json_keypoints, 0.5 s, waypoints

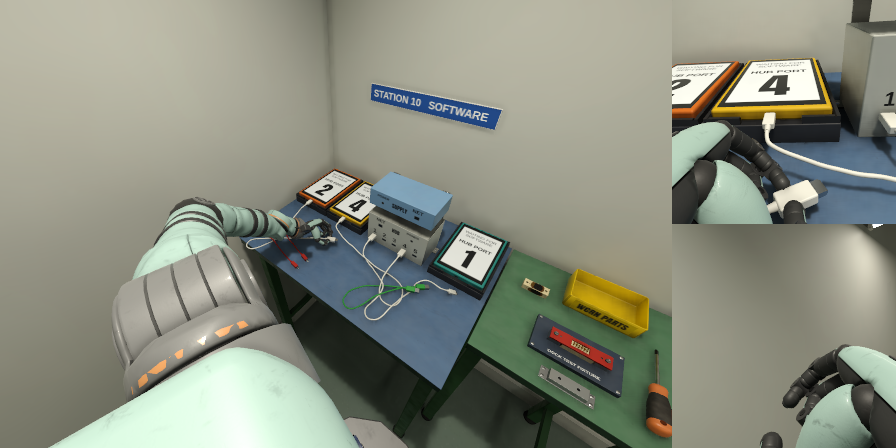R 474 -217 258, 77 34 -54, 61 -63 48, 14, tips 14 21 91, 14 58 91, 5 36 63. L 380 603 24, 41 -51 -75, -79 -62 -1, 5, tips 15 -26 91, 15 -50 92, 6 -37 56. Base. Head 55 42. Camera 61 71 670, 40 62 -68, 82 -57 -4
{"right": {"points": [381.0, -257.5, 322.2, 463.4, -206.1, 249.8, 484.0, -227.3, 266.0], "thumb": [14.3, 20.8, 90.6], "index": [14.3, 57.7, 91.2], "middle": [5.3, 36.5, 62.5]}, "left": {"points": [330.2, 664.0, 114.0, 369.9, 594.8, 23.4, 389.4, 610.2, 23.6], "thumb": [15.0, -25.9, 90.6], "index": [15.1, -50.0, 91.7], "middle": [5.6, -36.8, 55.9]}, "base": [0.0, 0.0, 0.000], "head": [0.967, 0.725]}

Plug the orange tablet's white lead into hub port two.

{"right": {"points": [381.2, -258.6, 321.6, 463.4, -206.4, 249.5, 484.3, -227.7, 266.0], "thumb": [14.3, 21.0, 90.5], "middle": [5.5, 36.6, 62.0]}, "left": {"points": [332.2, 650.4, 121.6, 378.5, 585.7, 31.2, 393.3, 599.3, 31.3], "thumb": [17.1, -44.2, 80.0], "index": [18.3, -34.2, 80.9], "middle": [5.6, -37.4, 53.5]}, "base": [-0.1, -0.3, 0.000], "head": [0.953, 0.726]}
